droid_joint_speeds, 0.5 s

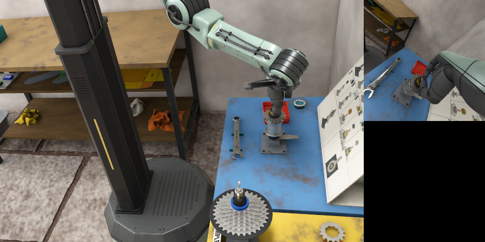R joints 39 40 43 31 -108 -126, 547 -257 965, 0 5 -100, -1 100 5, 3, tips 23 39 128, 25 69 130, 8 54 76, -13 51 67. Torso joints 839. Base. Camera 490 -1179 1679, -20 76 -62, 98 14 -14

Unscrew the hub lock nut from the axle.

[-0.11, 0.28, -0.55, -0.30, 0.01, -0.62, 1.00, 0.000, 0.000, 0.000, 0.000, 0.000, 0.000, 0.000, 0.000, 0.000, 0.000, 0.000, 0.000, 0.000, 0.000, 0.000, 0.000]
